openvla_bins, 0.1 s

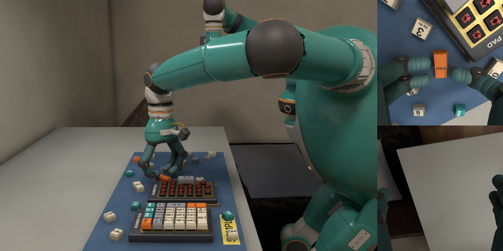R 86 -176 1196, 1 97 25, -12 25 -96, 126, tips 0 -75 146, 12 74 147, -12 74 147. L -62 121 828, 1 97 24, -70 18 -69, 21, tips 0 20 129, 12 -18 131, -12 -18 131. Camera 349, -1 -97 -25

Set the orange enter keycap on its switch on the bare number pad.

128 128 128 128 128 128 255 128 128 128 128 128 128 128 128 128 128 129 129 128 128 128 32 128 125 128 128 131 128 128 131 128
